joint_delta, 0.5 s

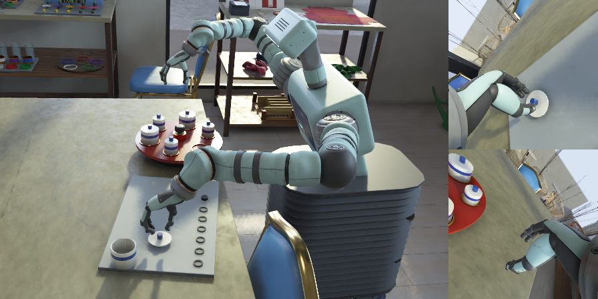R joints 127 106 -90 119 -113 73 -161, 558 -332 151, 0 0 -100, 100 9 0, 57, tips 13 4 105, 17 74 105, 3 74 105. L joints 104 96 -85 100 95 -57 54, 639 397 54, -1 0 -100, -100 -5 1, 24, tips 13 -21 104, 18 -57 106, 3 -58 105. Torso joints 66. Base. Camera 675 1303 765, -17 -86 -48, -99 16 7

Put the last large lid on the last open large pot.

R500500500500500500500501t500499500i500500500m500500500 L478493495503466527515491t500495500i500505499m500503499 B500500500
